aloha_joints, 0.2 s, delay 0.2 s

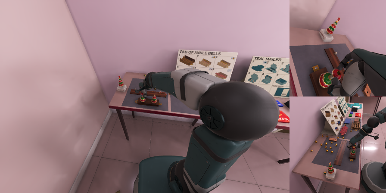R joints -20 5 116 22 0, 525 188 83, 0 0 -100, 94 35 0, 15, tips 17 26 107, 18 66 108, 6 45 64. Torso joints 476. Base. Camera 20 173 579, 70 0 -71, 0 -100 0
[-0.354, 0.086, 2.033, 0.377, -0.004, 0.15, 0.017, 0.026, 0.107, 0.018, 0.066, 0.108, 0.006, 0.045, 0.064, 0.476, 0.000, 0.000, 0.000]

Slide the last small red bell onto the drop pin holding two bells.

[-0.354, 0.118, 2.066, 0.312, -0.004, 0.12, 0.017, 0.027, 0.106, 0.018, 0.064, 0.108, 0.006, 0.045, 0.064, 0.476, 0.000, 0.000, 0.000]
